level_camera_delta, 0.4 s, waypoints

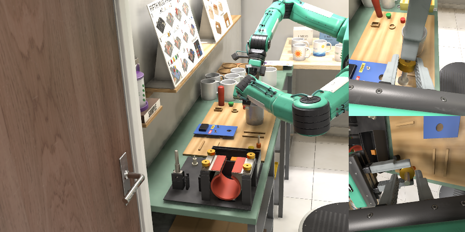R 261 647 1709, -27 81 -51, 13 56 82, 30. L 254 672 1691, 13 55 82, 95 16 -26, 29. Base. Camera 849, -3 39 92, 100 7 0

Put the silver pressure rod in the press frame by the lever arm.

R508485507503493501497 L481500474492487501490 B500499500
